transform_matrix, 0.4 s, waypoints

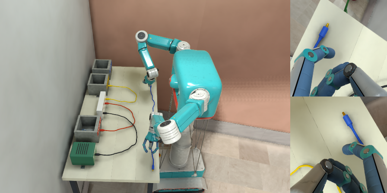R 281 -271 103, 8 -54 -84, -10 83 -54, 0, tips 0 24 79, 17 0 123, 0 -6 96, -17 0 123. L 313 386 104, 17 52 -84, 27 80 54, 0, tips 0 -23 79, 17 0 123, 0 6 96, -17 0 123. Base. Camera 427 1278 1373, -6 -74 -67, -100 5 3
right matrix: -0.992 -0.101 0.076 0.281 -0.126 0.834 -0.538 -0.271 -0.009 -0.543 -0.840 0.103; gripper: 0.000; thumb: 0.000 0.024 0.079; index: 0.017 0.000 0.123; middle: 0.000 -0.006 0.096; ring: -0.017 0.000 0.123
left matrix: -0.948 0.267 0.171 0.313 0.317 0.795 0.516 0.386 0.002 0.544 -0.839 0.104; gripper: 0.000; thumb: 0.000 -0.023 0.079; index: 0.017 0.000 0.123; middle: 0.000 0.006 0.096; ring: -0.017 0.000 0.123
base: 0.000 0.000 0.000

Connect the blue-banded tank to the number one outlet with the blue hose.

right matrix: -1.000 0.022 -0.019 0.256 0.029 0.836 -0.548 -0.295 0.004 -0.548 -0.836 0.068; thumb: 0.000 0.024 0.085; middle: 0.000 -0.014 0.084
left matrix: -0.988 0.131 0.082 0.286 0.155 0.827 0.540 0.389 0.003 0.546 -0.838 0.069; thumb: 0.000 -0.023 0.085; middle: 0.000 0.014 0.083
